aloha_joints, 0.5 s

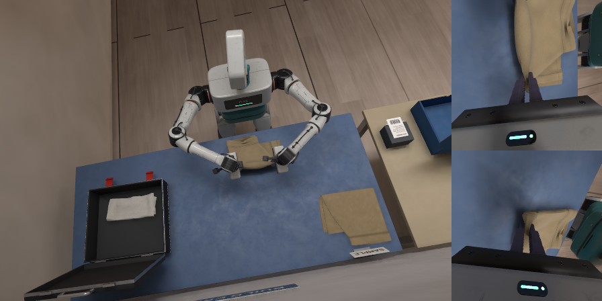R joints 110 25 -100 79 -56 93 -36, 459 -90 80, -23 14 -96, -97 -1 23, 12. L joints 104 26 -91 77 117 -99 -35, 470 100 80, -23 -14 -96, -97 -1 24, 10. Torso joints 192. Base. Camera 948 -62 1556, -38 -5 -92, 15 98 -12
[1.810, 0.446, -1.584, 1.336, 2.038, -1.736, -0.604, 0.08, 1.924, 0.434, -1.752, 1.385, -0.984, 1.629, -0.626, 0.10, 0.192, 0.000, 0.000, 0.000]

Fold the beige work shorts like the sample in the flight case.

[1.892, 0.471, -1.534, 1.405, 2.058, -1.777, -0.535, 0.04, 2.026, 0.462, -1.727, 1.442, -0.944, 1.658, -0.576, 0.05, 0.192, 0.000, 0.000, 0.000]
